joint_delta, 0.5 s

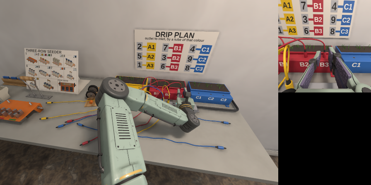R joints -31 102 117 118 1 -83 60, 859 -151 98, 100 0 -5, 0 -100 1, 22. Torso joints 608. Base. Head 9 38. Camera 241 14 550, 78 12 -62, 16 -99 0

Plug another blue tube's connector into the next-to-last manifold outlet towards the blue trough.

R459560350622303478593500 B500500500
